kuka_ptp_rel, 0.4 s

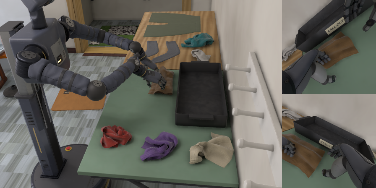R joints 69 7 -86 78 33 -58 83, 606 128 91, 4 32 -95, 99 9 7, 54, tips 14 12 125, 21 81 125, 4 81 126, -13 82 122, -28 84 109. L joints 34 54 -45 102 44 -64 41, 546 288 36, -10 -8 -99, -99 0 11, 55, tips 15 -12 125, 21 -82 126, 4 -82 126, -13 -82 122, -28 -84 109. Torso joints 703. Base. Camera 801 -1345 1019, -16 82 -55, 99 15 -6

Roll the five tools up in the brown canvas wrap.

R: PTP_REL {A1 0.00, A2 0.47, A3 0.10, A4 0.39, A5 0.10, A6 0.04, A7 -0.13}
R: GRIP(54.7)
L: PTP_REL {A1 -0.72, A2 -0.58, A3 -0.51, A4 -0.84, A5 -1.01, A6 1.14, A7 0.17}
L: GRIP(55.2)
